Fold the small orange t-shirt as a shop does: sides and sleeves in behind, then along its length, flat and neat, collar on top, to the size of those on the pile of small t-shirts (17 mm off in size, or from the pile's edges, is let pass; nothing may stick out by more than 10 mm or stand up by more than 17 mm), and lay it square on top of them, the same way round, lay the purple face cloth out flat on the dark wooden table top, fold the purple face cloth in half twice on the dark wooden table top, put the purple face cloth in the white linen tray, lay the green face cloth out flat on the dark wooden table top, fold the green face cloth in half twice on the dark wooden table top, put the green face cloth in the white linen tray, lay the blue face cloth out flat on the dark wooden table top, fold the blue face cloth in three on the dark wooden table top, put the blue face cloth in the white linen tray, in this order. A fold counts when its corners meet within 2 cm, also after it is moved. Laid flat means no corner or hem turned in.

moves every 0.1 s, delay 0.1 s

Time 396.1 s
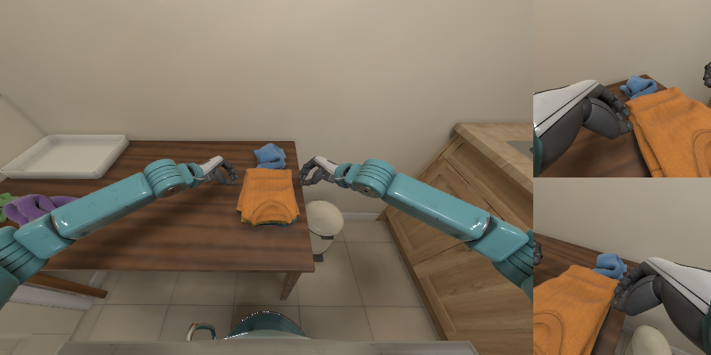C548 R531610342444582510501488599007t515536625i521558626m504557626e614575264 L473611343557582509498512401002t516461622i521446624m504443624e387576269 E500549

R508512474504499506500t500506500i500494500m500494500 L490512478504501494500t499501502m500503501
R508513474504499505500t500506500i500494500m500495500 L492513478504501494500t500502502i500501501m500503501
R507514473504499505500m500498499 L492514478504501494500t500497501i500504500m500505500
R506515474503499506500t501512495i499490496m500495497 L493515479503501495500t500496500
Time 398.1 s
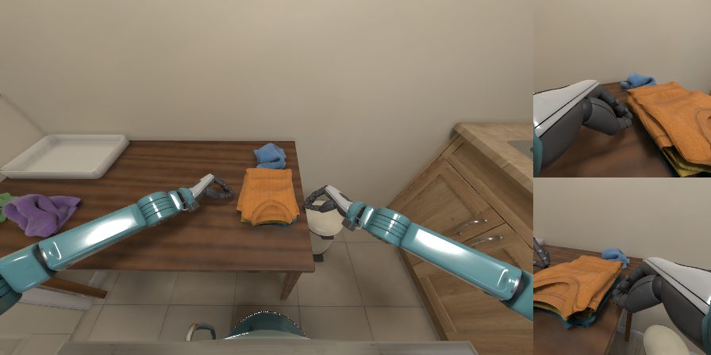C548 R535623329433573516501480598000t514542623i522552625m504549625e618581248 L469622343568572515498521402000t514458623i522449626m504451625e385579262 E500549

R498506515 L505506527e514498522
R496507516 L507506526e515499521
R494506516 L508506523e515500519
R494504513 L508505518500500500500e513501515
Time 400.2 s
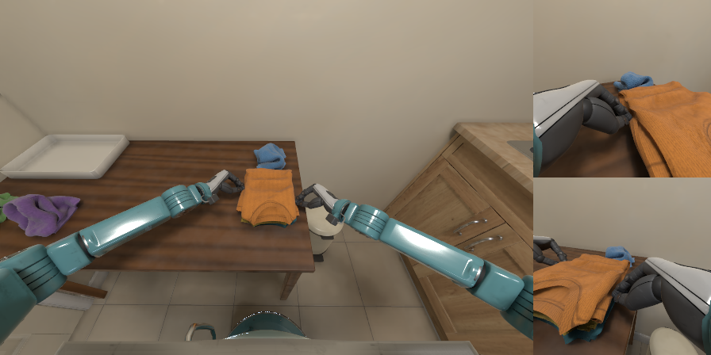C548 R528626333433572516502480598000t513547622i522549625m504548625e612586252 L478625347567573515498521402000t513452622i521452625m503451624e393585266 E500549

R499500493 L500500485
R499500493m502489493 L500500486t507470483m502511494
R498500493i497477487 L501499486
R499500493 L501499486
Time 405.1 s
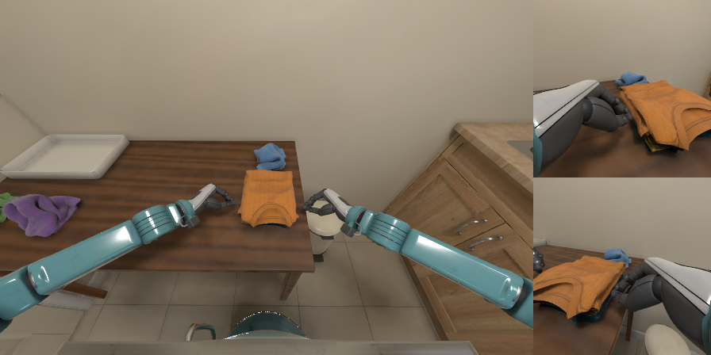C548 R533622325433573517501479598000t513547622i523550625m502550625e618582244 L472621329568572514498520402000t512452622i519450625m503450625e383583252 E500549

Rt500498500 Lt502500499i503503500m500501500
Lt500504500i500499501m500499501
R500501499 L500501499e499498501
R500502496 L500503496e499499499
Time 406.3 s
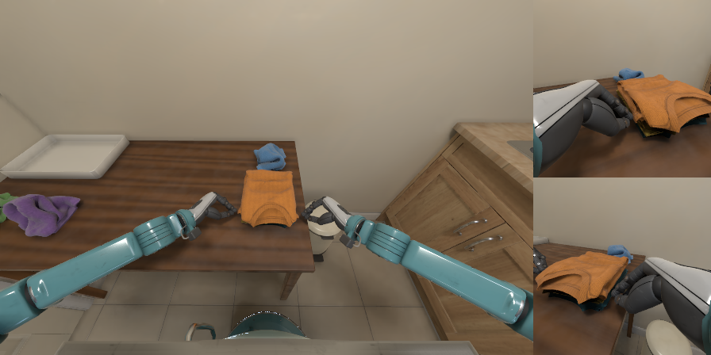C548 R532625319434573516501480598000t513545621i523551626m503550626e617585240 L472625324567573514498521402000t513456622i523451625m503449626e384586248 E500549

R491503499 L511502499t501500500i500501500m500501499
R491502499m501499500 L511501499t503487495i499509496m501506497
R491501500t502513496i498490496m501494497e495504504 L510501500t505474487i497518491m501510494
R491499501t504525488i497481491m501490494e496503505 L510500501t506468482i496521488m502512492
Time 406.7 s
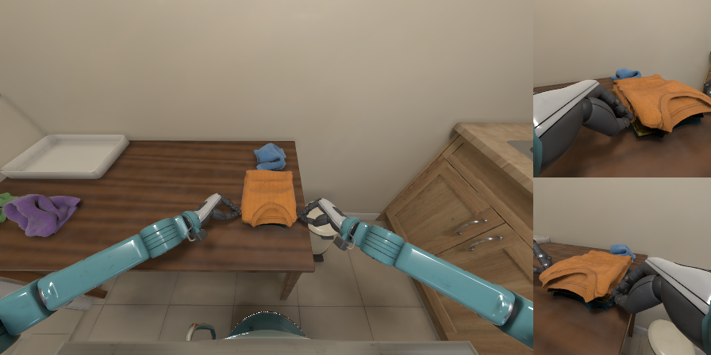C548 R529626319434573516501480598000t513545621i523551626m503550626e615587240 L476626324567573514498521402000t513455621i523452625m503450626e386588248 E500549

R493499502t505532482i496478487m501488492 L509500501t506471484m502512493
R494500501t506529483i497479488m503488493 L507499501i498519489m503512493
R496500500 L505499501t507472484
Rt507529483 Lt507472484m496516491
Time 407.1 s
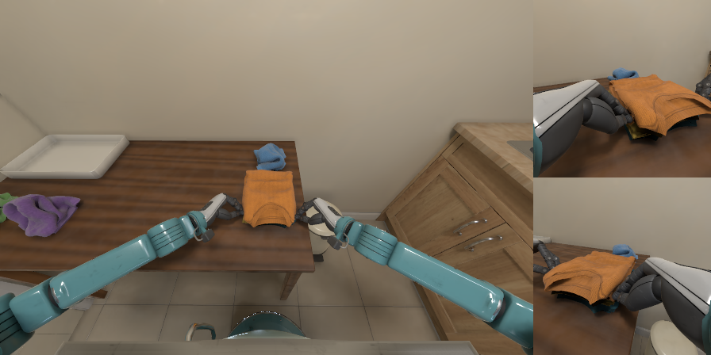C548 R525626319434573516501480598000t512549621i520545623m505552626e613589242 L480625324567573514498521402000t512450621i521456623m509446627e389590249 E500549

Ri498481489
Rm501485492
hold
hold
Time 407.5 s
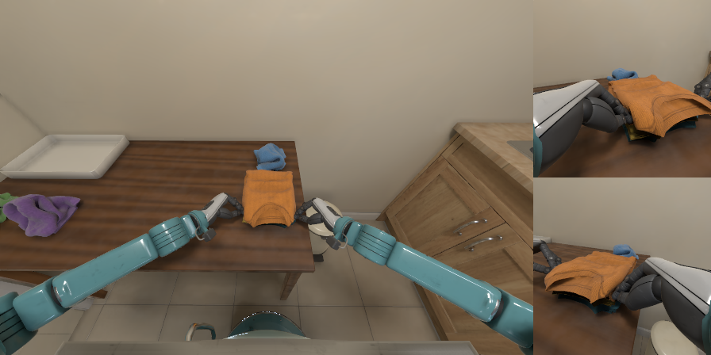C548 R525626319434573516501480598000t512550621i521545623m504551626e613589242 L480625324567573514498521402000t511450621i521457623m503447627e389591250 E500549

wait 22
R504499500 L496500500
R508498501 L492499500
R512496501 L488496500
R513494501501500501500 L487494500
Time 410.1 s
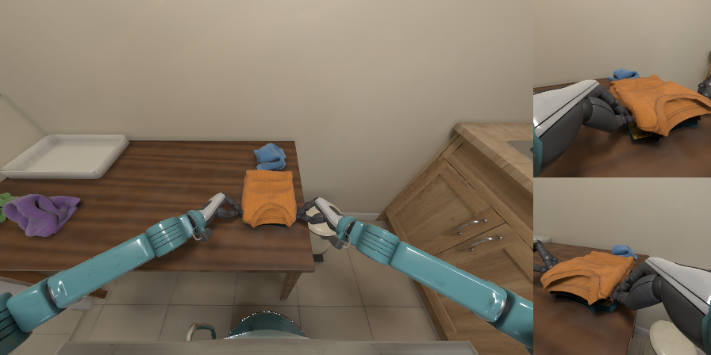C548 R527625320434573516501480598000t512550621i521545623m504551626e614587242 L478625324567573514498521402000t511450621i521457623m503447627e388590249 E500549

R513490502 L486490501
R511487503500500500500 L488487502
R507484504499500498500 L493485503499499501500
R502484505497500496500t505520489i499487493m501490494 L498485503497499503500t507481490i499511493m502512493
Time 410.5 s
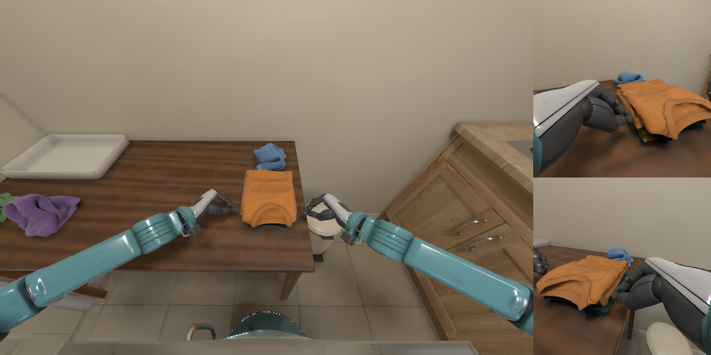C548 R533620321434573516501480598000t512550621i521545623m504551626e619581242 L473620325567573514499520402000t511450621i521457623m503447627e383584249 E500549

R499483508496501495500t504514493i499491496m501492496 L501484504496499505500
R498483509496501494500t503509496i501495498m501495497 L502483506496499506500t507478489i499513493m502513493
R497484510496501494500t502502499i501498500m501497499 L503483508496499507500t509473484i498517490m503516491e502489522
R496484511495501494500t500496501i500503502m500499500 L504484508495499507500t507480489i500512494m502512494
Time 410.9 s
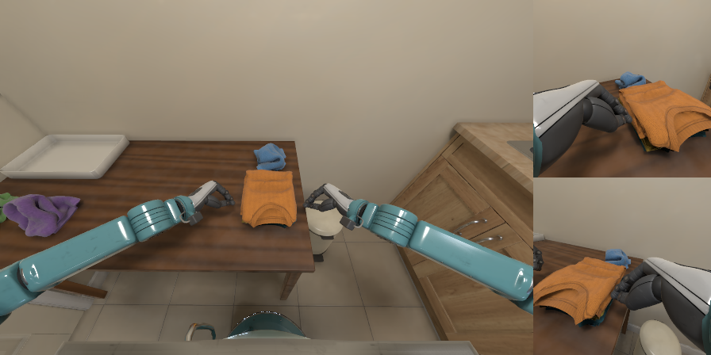C548 R532613324440579513501485599000t513550621i524547624m503551626e619578250 L473613327560579511499515401000t511449621i520456623m501447626e383580257 E500549

R495486512495501494500t500496501 L505486509495499506500t504492496i501504499m503508497
R495488513495501493500t500496501i500502501m500499500 L505489509495500506500t503497498i502500500m503505497
R495491513496501494500 L505491511496500506500t502503500i503497501m503503498
R494492513496500494500t500497500 L506492511496500506500t501505502i501495502m501502499
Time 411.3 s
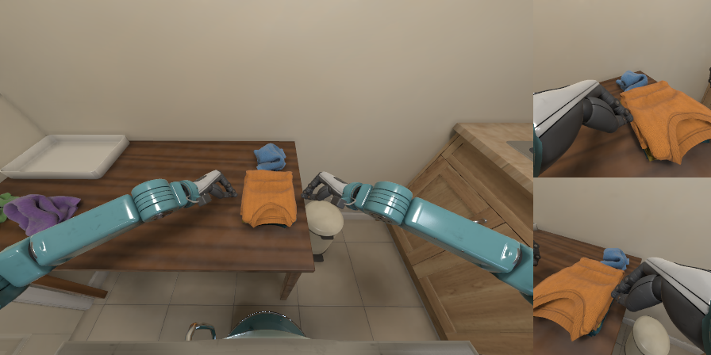C548 R530609329447585508502492600000t513547621i523549625m503551626e616577259 L475609331553585506498508400000t512452621i523455624m503447626e387578265 E500549

R493493513495500494500 L507493511495500506500t501503501i501496502m500503499
R493494514495500495500t499497500e487495525 L507494512495500506500
R491495515495500495500 L508494513495500505500m500502499
R491495516495500495500 L509495514495500505500t500503500
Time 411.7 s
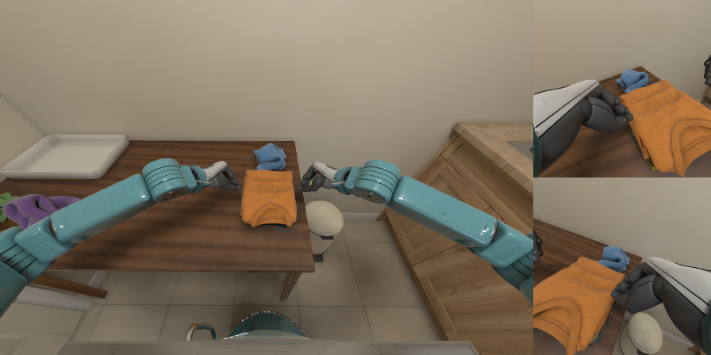C548 R528606335454589501501499600000t513546621i523549625m503551626e610575269 L478606336545589500498501400000t512452621i523453624m503448626e392576274 E500549

R489495517495500495500 L510496516495500505500t500502500
R489497517496500495500 L510497516496500505500i501497501
R490498514497500495500 L509498513497500505500t500502501
R493499509497500496500 L507499509497500504500
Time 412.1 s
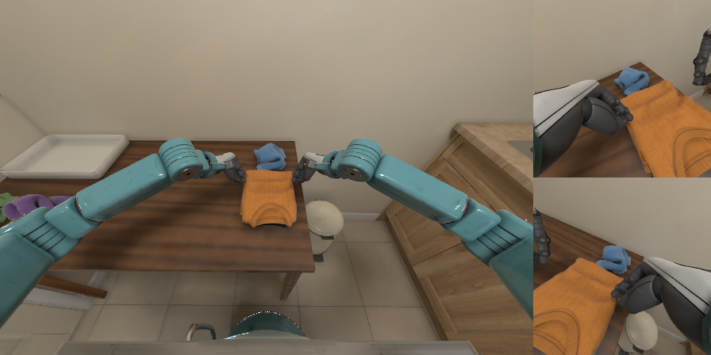C548 R524605341461592496501505600000t513546621i523549625m503551626e602574278 L482605341539592494498495400000t512453621i523453624m503448626e400575282 E500549

R497499505m499500500 L504500505
R499500502i501501500 Li501498501
L500500500
hold
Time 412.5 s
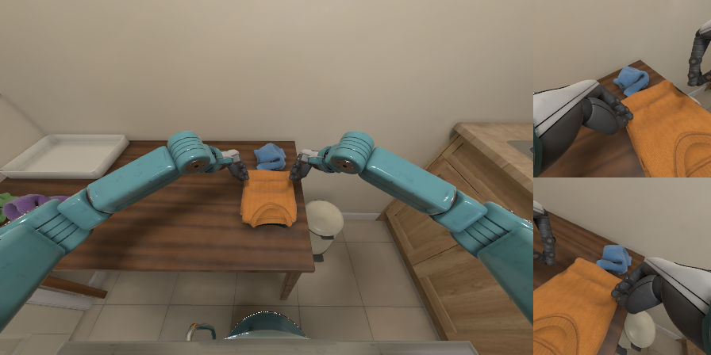C548 R523605342462592494502507600000t512546621i524550625m502551626e601574280 L483605343537593493498493400000t512453621i524451625m503448626e402574284 E500549

hold
Rm501500500 Lt503501500i501495501m500501500
Ri499499500 Lt522492496i504474504m499488505
Lt540479486i505444499m498451507
Lt543465471i506420479m499419491
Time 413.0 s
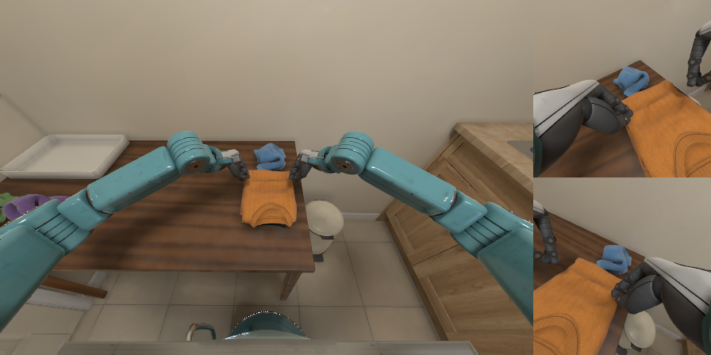C548 R523605342462592494502507600000t513546621i524550626m503551626e601574280 L483605343537593493498493400004t534446618i528425630m501430633e402574284 E500549

Lt524458461i505433468m501423476
Lt503463464i500464476m504451473
Lt496477478i496487488m503479483
Li496495495
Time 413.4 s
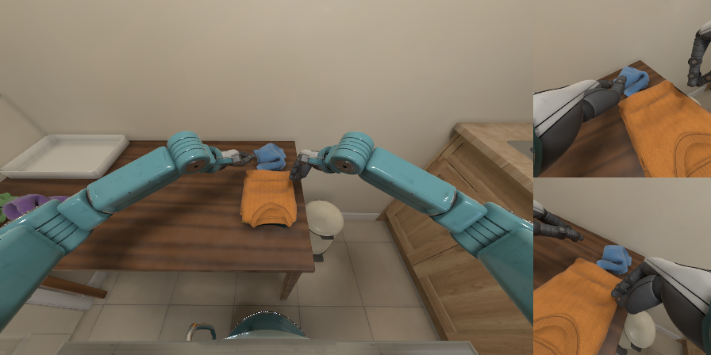C548 R523605342462592494502507600000t513545621i524550626m503551626e601574280 L482605343537593493498493400028t557400575i530361603m503351608e402574284 E500549

Lt497497498i498496496m501497496
Rt502500500i500504501m499501500 Lt498498500m500498497
Rt521509497i503525504m499510504 Lt497498499i499497496m500497496
Rt539522486i506556498m497550507 Lt498499501i499497496
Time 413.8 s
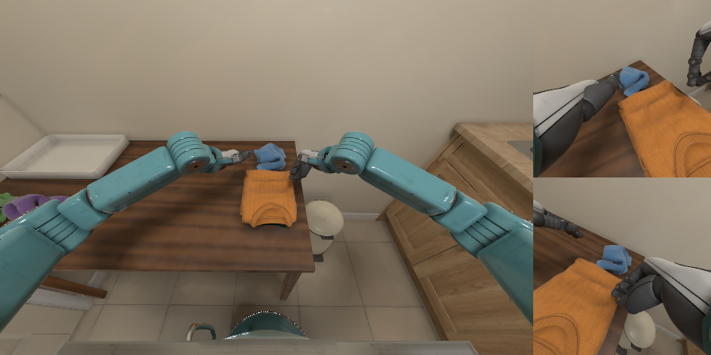C548 R523605342462592494502507600000t518547621i525558628m502554627e601574280 L482605343537593493498493400028t554396573i528358599m504348604e402574284 E500549

Rt542535472i507577478m500584490 Lt501500501i499498498
Rt525542462i502565469m501579477 Li499500500
Rt504538464i499539472m504550472
Rt493525476i497515486m503522481 Lt501500500i500501500
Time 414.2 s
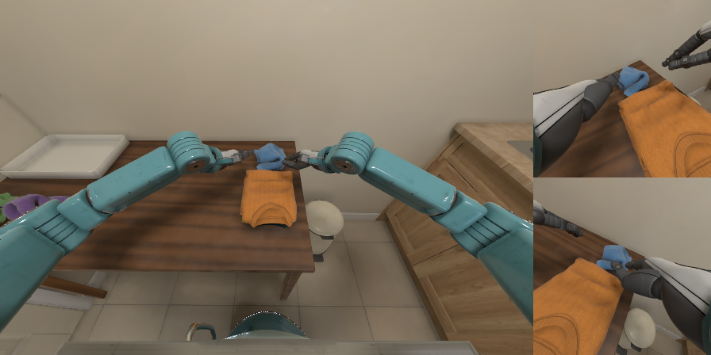C548 R523605342462592494502507600034t561592583i530638603m502644612e601574280 L482605343537593493498493400029t555396574i527357597m504347602e402574284 E500549

Rt497509490i498505495m502510489
Rt497503499i499503496m501505495
R501500499501498500500t499502500i500503496 L499501499501501500500
R502501497503496499500t499501501i500502498 L499502497503504501500
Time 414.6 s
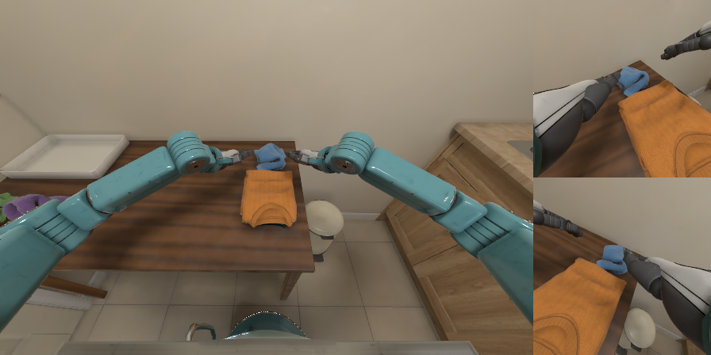C548 R523605342462592494501506600030t555603573i528643597m504653603e601574280 L482605343537593493498494400029t556396574i527357596m504347602e402574284 E500549

R502503495505493498500t498500502m500501498 L498503495506507502500
R503505493508490497500t500500501i499500500m500500499 L497504493508510503500
R504506491509488496500 L496505492509512503500
R504507490510488496500 L496506491509513503500
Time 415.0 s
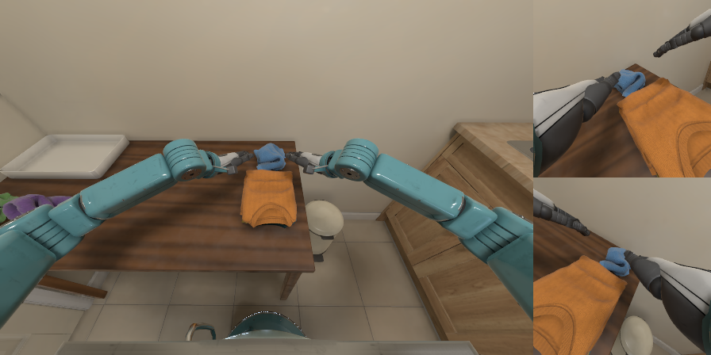C548 R524606340467594499488497599030t555604575i527644597m504653602e605574276 L481606340533594498485504401029t556396574i527357596m504347602e398575281 E500549

R503507491510487497500 L496507491509513503500
R503507492509487497500 L497507492510512503500e487496490
R503507492509487496500 L497507492510512504500e488496491
R503508492510488496500 L497507492509513504500
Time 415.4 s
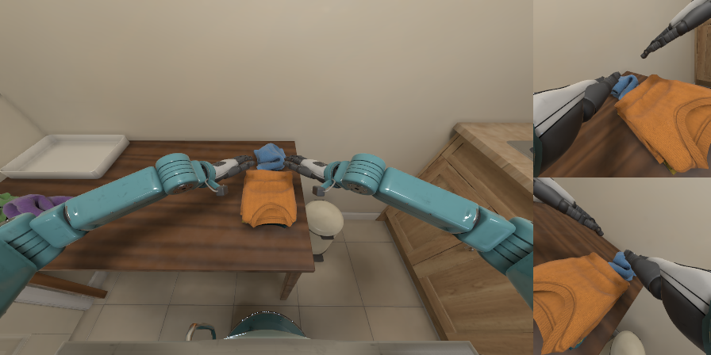C548 R526609336471596507469484594030t555604574i527644597m504653602e609574272 L479609337529595506467516407029t556396574i527357596m504347602e393574277 E500549

R502508492510488497500 L497509492509513504500
R502508493509487497500 L498509493510513503500
R502509493509487496500 L499509493510513503500
R501510493509488496500 L499509493509512503500
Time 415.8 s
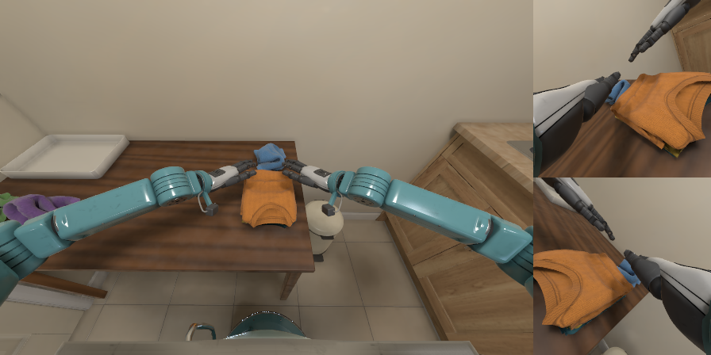C548 R527613334475595515451474583030t555604574i527644597m504653602e613573268 L478613334526595515449527418029t556396574i527357596m504347602e389573273 E500549

R501510493509488497500 L499509493509512503500
R501509494510487497500 L499509494509513503500
R500509494508486498500 L499509495508513502500
R500510495506486499500 L500510495506514500500
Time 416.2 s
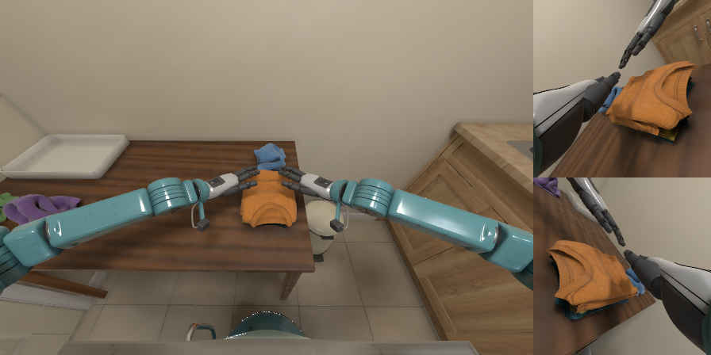C548 R527616331476594523438467571030t555604574i527644597m504653602e615573265 L478616332526594522436533431029t556396574i527357596m504347602e387573271 E500549

R500510496504485501500 L500510495504515499500
R500510495502484503500 L500510495502516497500
R499507496501486503500 L500508496501514497500
R500506497501490502500 L500506497501510498500
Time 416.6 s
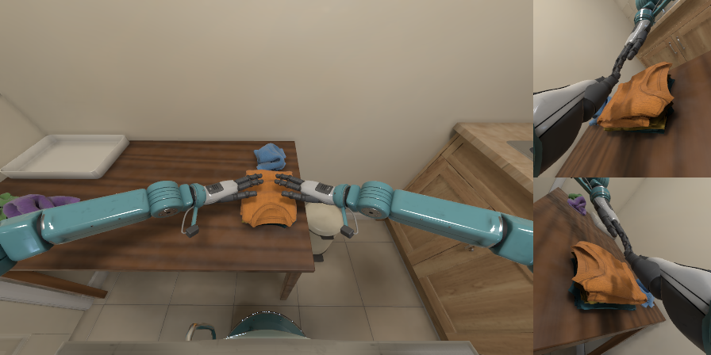C548 R526620329469592522425462553030t555604574i527644597m504653602e617567267 L478620330532592520423538449029t556396574i527357596m504347602e384568272 E500549

R498505498500493502500 L501505498501507498500
R492504495500493503500 L503504497500507498500
R495504497500493502500 L502504498500506499500
R503507501501493501500 L501506500501507499500e514464527
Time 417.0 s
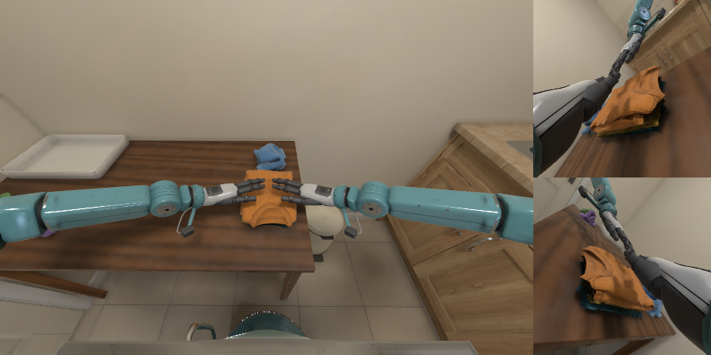C548 R524622328463591519421458544030t555604574i527644597m504653602e616558274 L479622329537591518419541458029t556396574i527357596m504347602e385559278 E500549

R509509503502492500500 L499510499501509498500e523459532
R506512499501489501500 L497512500501511498500e526467529
R502516497501487502500e478495518 L498516499501513498500e524487521
R500520498501488502500e482509513 L499520498501512498500e519503514
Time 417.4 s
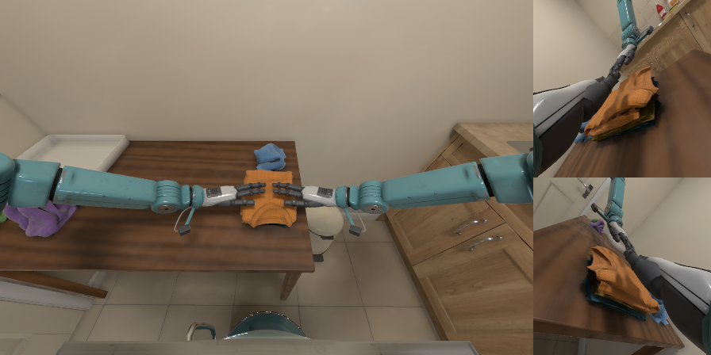C548 R526627328458589515416455530030t555604574i527644597m504653602e605541289 L479627329543589514415545473029t556396574i527357596m504347602e395544291 E500549

R499522499500493501500e490517506 L500521499500507499500e512513506
R499519499e496519500 L500519499e505517500
R500511499e500512498 L500512499e501512498
R500504500500500500500e500505499 Le500505499
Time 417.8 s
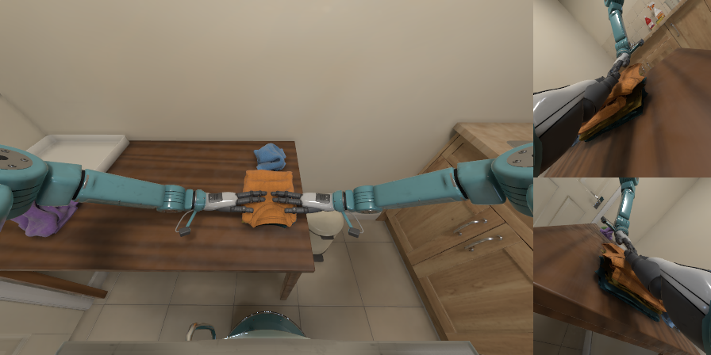C548 R526634327456589513414454525030t555604574i527644597m504653602e602548290 L479634328545589511414546478029t556396574i527357596m504347602e399550292 E500549

hold
R500500500
hold
R500503500 L500503500
R500507500 L500507500
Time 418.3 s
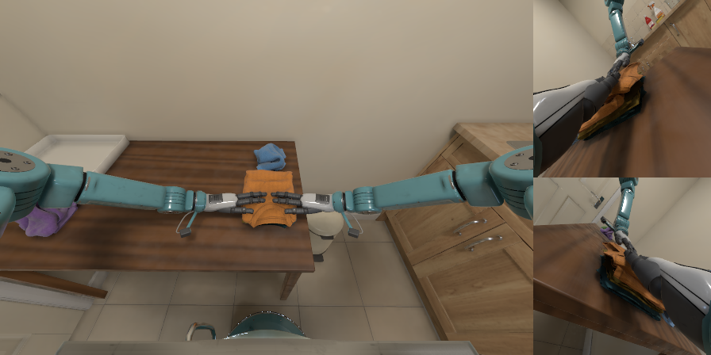C548 R526635328456589513414454524030t555604574i527644597m504653602e602548290 L479635328544589511414546478029t556396574i527357596m504347602e399550292 E500549

R500510500 L500510500
R500511500 L500510500
R500511500 L500511500
R500511500 L500511500
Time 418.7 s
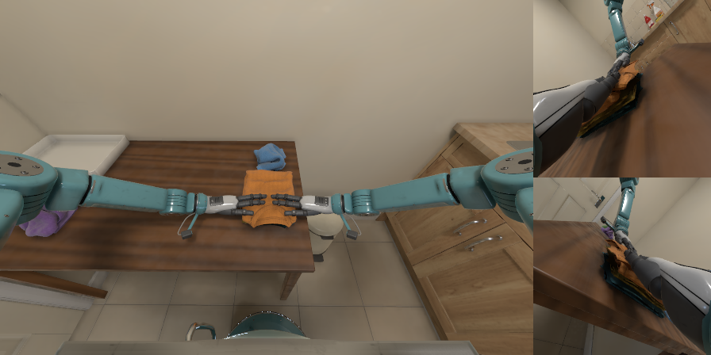C548 R526639327456589512414454524030t555604574i527644597m504653602e601552290 L479639328545589511414546478029t556396574i527357596m504347602e400554292 E500549

R500509500 L500510500
R500507500t501500500 L500507500
R500505500i500499501m500500501 L500505500t501501500i500500501
L500505500m500501501
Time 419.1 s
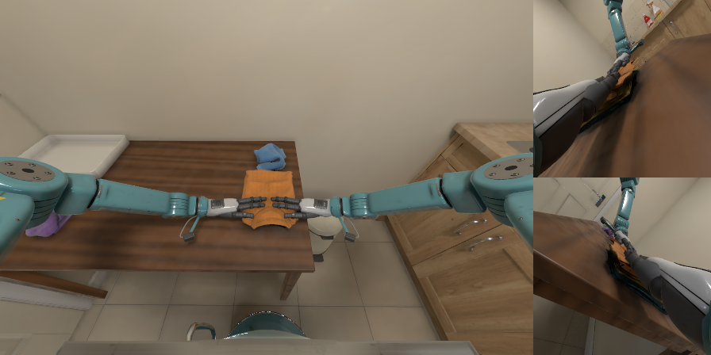C548 R526642328456589513415454524030t556604574i527644596m505654601e600554290 L479642328545589511414546478030t556396574i527356596m504346601e401556292 E500549

R501502500 Lt500500501
R501503500t501499500 L500502500m500501501
R501504500m500499501 L500503500
Rt500500501 L500504500i500501501
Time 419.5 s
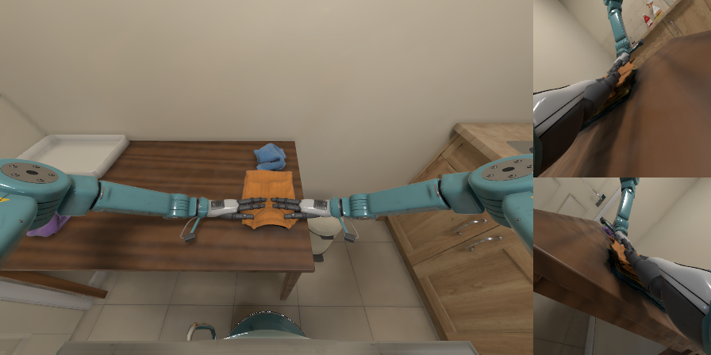C548 R526642328456589513415454524030t556604574i527644597m505654601e600554290 L479643328545589511414546478030t556396574i527356596m504346601e401557292 E500549

R500502501i500499501m499498501 Lm500501502
R500503500 L500503501
R500503500 L500504500
R500503500 L499504500
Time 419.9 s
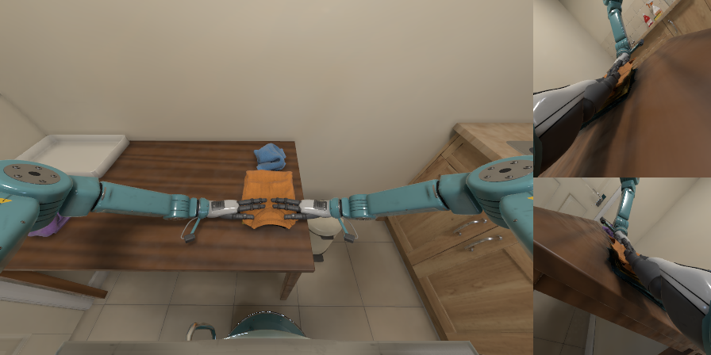C548 R526643328456589513415454524029t556604574i527644597m504653601e600555290 L479644328545589511414546478030t555396574i527356596m505346601e402558292 E500549

Rm500499502 Li500501502m500501501
hold
L500502500m499502501
Li501500500m499503502
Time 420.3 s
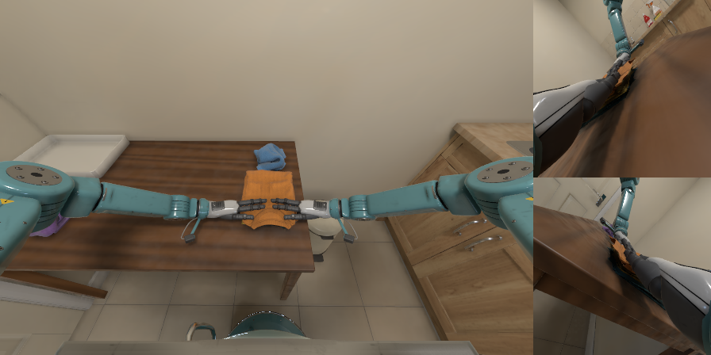C548 R526644328456589513415454524030t555604574i527644596m504654602e599556290 L479644328545589511414547478031t555396574i527356597m505345601e402558292 E500549

Lm499503503
Li501500499
Rm499498502
R500498500i501498501 L500498500
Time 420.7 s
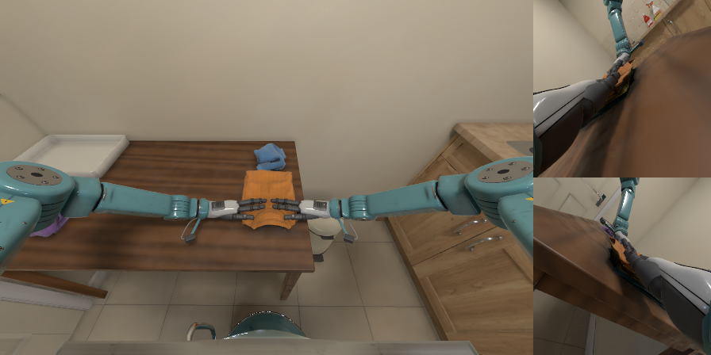C548 R526644328456589513415454524030t555604574i527644596m504654602e599556290 L479644328545589511414547478030t555396574i527356596m504346601e402558292 E500549

R500494500 L500493500i500500498
R500488501500500499500e509494496 L499488500500501502500i500500498e492493498
R500485501i500499501e511493494 L499485500i500500498e490492496
R500484500500500499500m500500501e510492495 L500484501i501498495e491491496
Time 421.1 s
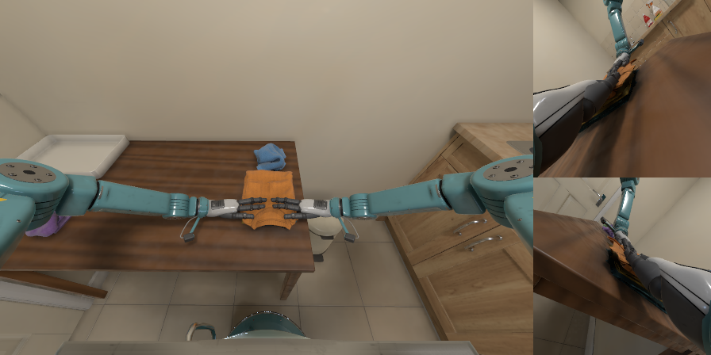C548 R526640327456589512414455524028t555604575i527642597m504652603e602553288 L479641328544589511413545479028t555396575i527358599m504348603e399555291 E500549

R499485501i499500501m501501499e507491497 L501484501i500497496m500499499e494490498
R500487504i499501500e505492499 L500486503i500497496m500498498e496490500
R500488507i500501499e501493501 L500488507i499500500
R500489512i500501499m500499500e499494502 L500489512i500501501
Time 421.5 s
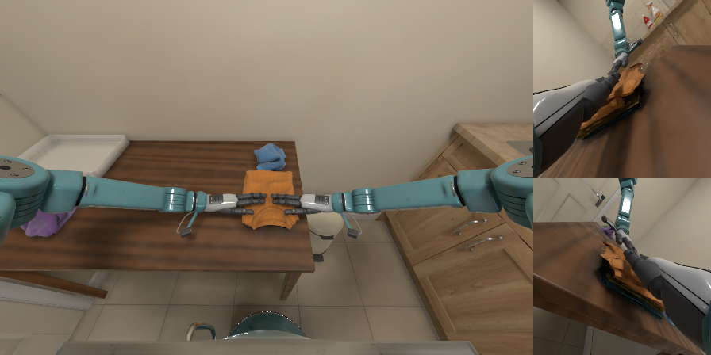C548 R526634328457589512414455524028t556604575i527642598m504651606e604550288 L479634329544589511413545479030t555396575i527355595m504347602e397551291 E500549

R500490516m500503496e497496503 L501490516
R500494517e495500504 L501494517e506498505
R500498517e493503504 L500498518e507502504
R499502517e491506504 L500502518e509505504
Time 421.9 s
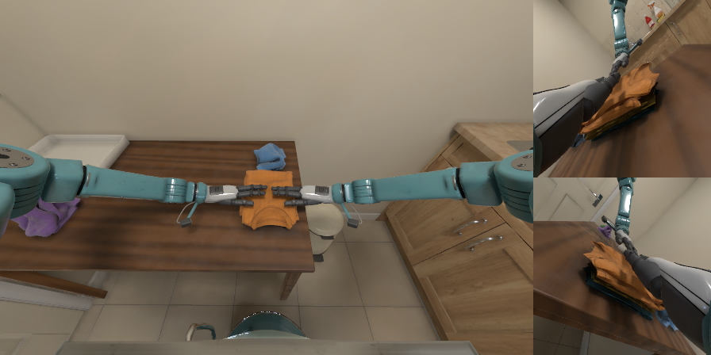C548 R526631335457589512414455524028t555604575i527643597m505650607e602549289 L479631335544589511413545479030t555396575i527357597m504347602e400549293 E500549

R500505518e489508506 L500505517e511508505
R500509515 L500509515e511510504
R500510512 L500511512e511510504
R500512507 L500512507e509510502
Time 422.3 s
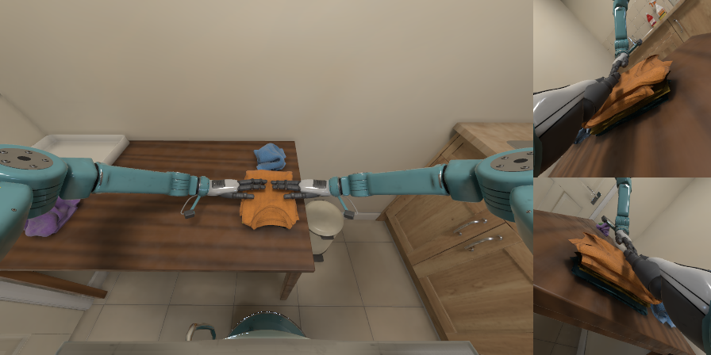C548 R526634341457589512414455524028t555604575i527643597m505650606e598553292 L479633342544589511413545479030t555396575i527357597m504347602e405553295 E500549

R500513503 L500513503e506511500
R500515501 L500515501
R500516500 L500517500
R500515500m500499500 L500515500
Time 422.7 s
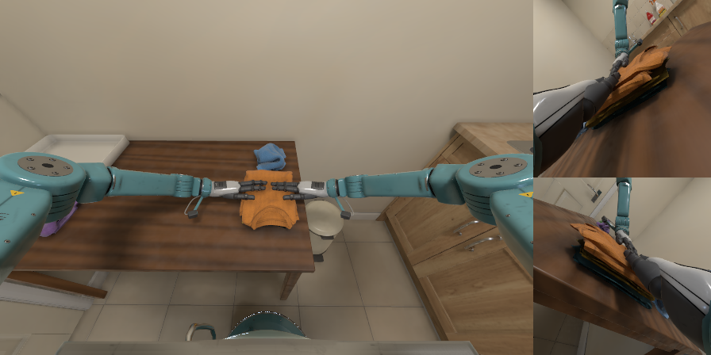C548 R526638343457589512414455524028t555604575i527643597m505650606e595556292 L479638343544589511413545479030t555396575i527356597m504347602e407557295 E500549

R500512500m500503495 L500511500
R500508500m500500499 L500507500500500501500
Rm499504493
Rt500500499m499501497 Li500501501
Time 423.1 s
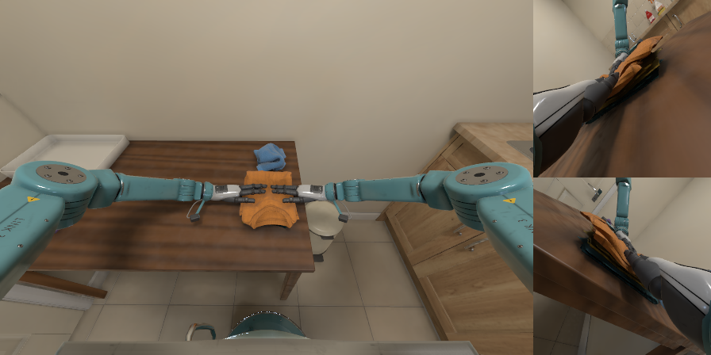C548 R526642343456589513414454524028t555604575i527643597m505651605e594560292 L479643344544589511413545479030t555396574i527356596m504346601e409560295 E500549

Rm499501496 Lm501501501
Rt501500500m500501495
Rm500502493 Lm501501502
Rm500502496 Lt501500500
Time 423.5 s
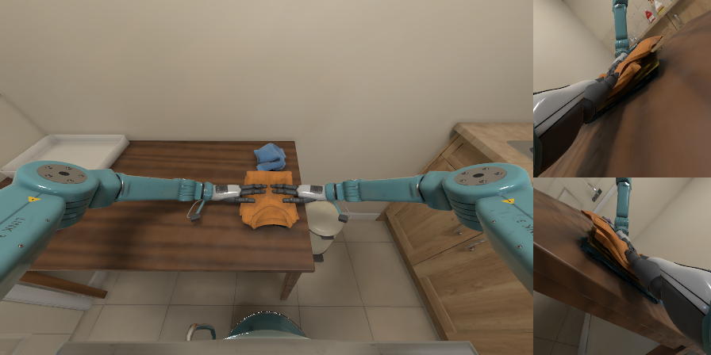C548 R526643343456589513414454524029t556604573i527644597m504653600e593560292 L479643344544589511413545479030t555396574i527356596m505346601e410560295 E500549

Rm500504495 Li500501501m500502502
Rt501499501m500499503
Rm500498505 Lt502501500
Rm500497506 Lt501501500i500500501
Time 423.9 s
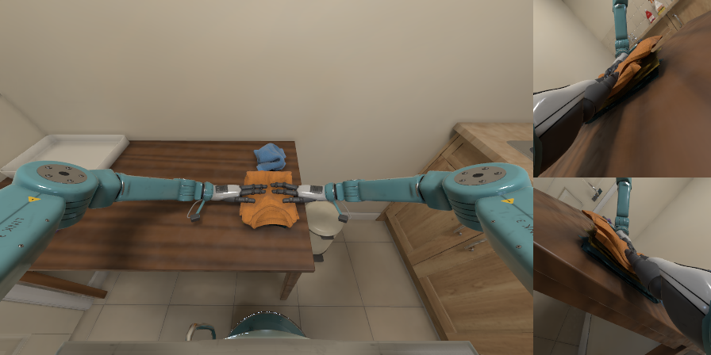C548 R526643343456589512414455524030t556604574i527644596m504656597e593560292 L479643344544589511413545479029t556396574i527357597m505346602e410560295 E500549

Rt500499501
Rm500498503 Lt500500501m499502501
Rt500499501
Ri500499501
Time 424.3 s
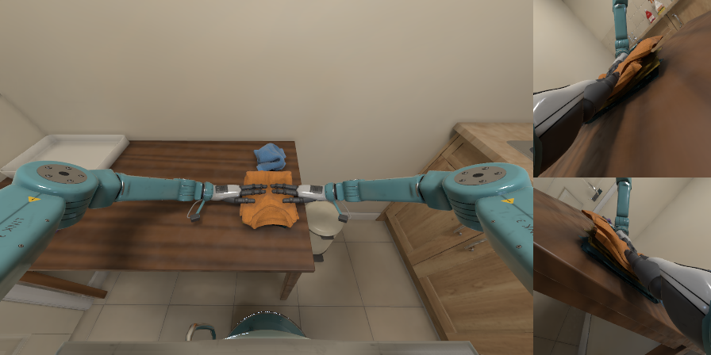C548 R526643343456589512414455524030t555604574i527644596m504654601e593560292 L479643344544589511413545479030t556396574i527356597m504347602e410560295 E500549

Lm500501502
Rm500499502 Lm500502503
R501501499 L499500500t500500501m500501502
R501497499i500500501m500498502 L499497500
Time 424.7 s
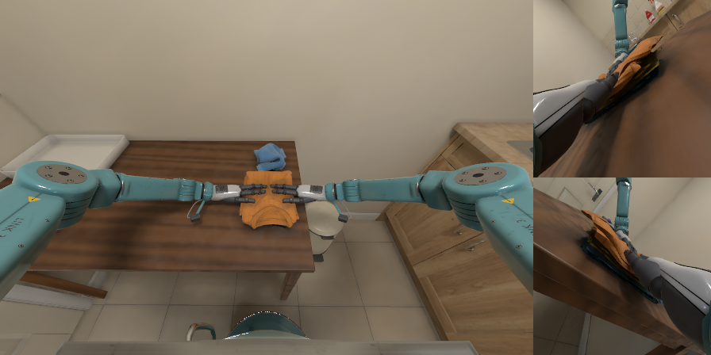C548 R526643343456589512414455524030t555604574i527643597m504654602e593560292 L479643344544589511413545479030t556396574i527356597m504347602e409560295 E500549

R501493500 L499493500i501501501
R500489500 L500488500t497499500
R500486499 L500485500500499500500t497499500i500501501m500500501
R500485499m500501499 L500485500t501500500i500500499m500499499
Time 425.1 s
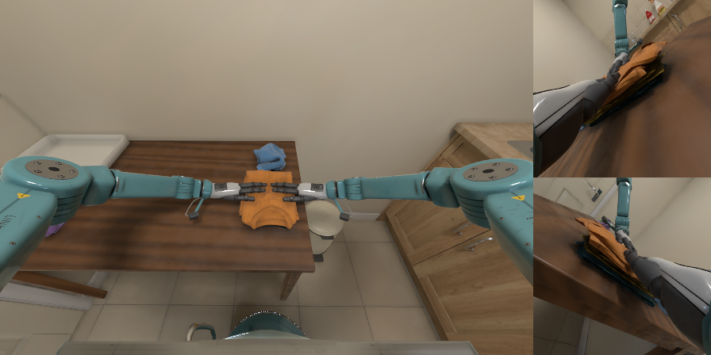C548 R526639342457589512414455524029t556603575i527643597m504652603e596557292 L479638343543589511413545478028t554396575i527357598m504347603e407557295 E500549

R500486501t500501500i500500499 L500486501
R500488505 L500488504
R501489509 L500489509t498499500m500501500
R500491513 L500491514t497499500m500501500e505498503
